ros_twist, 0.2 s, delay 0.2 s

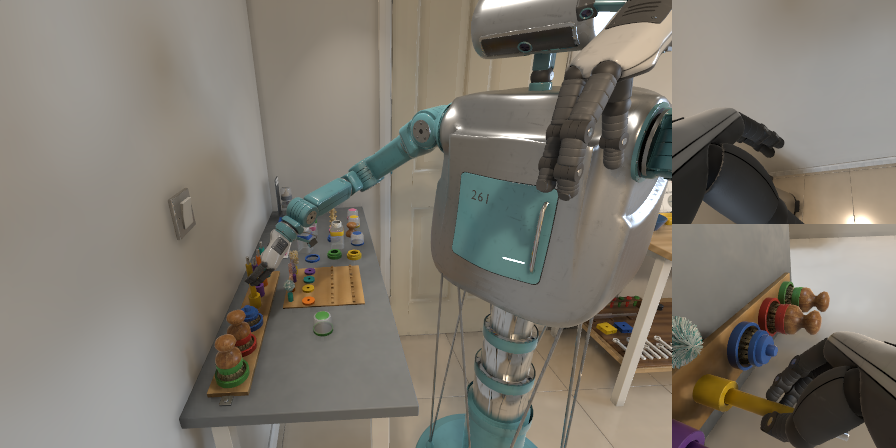R 490 -454 103, 55 -48 -68, 63 78 -4, 10, tips 15 34 124, 24 59 125, 6 59 126. L 396 231 492, 0 0 -100, -100 0 0, 96, tips 15 12 123, 21 -106 124, 4 -106 125. Base. Camera 751 355 570, -52 -77 -37, -82 57 -5

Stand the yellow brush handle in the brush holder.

right_twist: {linear: {x: 0.000, y: 0.000, z: -0.018}, angular: {x: 0.00, y: 0.00, z: 0.00}}
right_gripper: {position: 0.000}
right_thumb: {thumb_x: 0.000, thumb_y: 0.000, thumb_z: 0.000}
right_index: {index_x: 0.000, index_y: 0.000, index_z: 0.000}
right_middle: {middle_x: 0.000, middle_y: 0.000, middle_z: 0.000}
left_twist: {linear: {x: 0.000, y: 0.000, z: 0.000}, angular: {x: 0.00, y: 0.00, z: 0.00}}
left_gripper: {position: 0.096}
left_thumb: {thumb_x: 0.000, thumb_y: 0.000, thumb_z: 0.000}
left_index: {index_x: 0.000, index_y: 0.000, index_z: 0.000}
left_middle: {middle_x: 0.000, middle_y: 0.000, middle_z: 0.000}
cmd_vel: {linear: {x: 0.000, y: 0.000}, angular: {z: 0.00}}
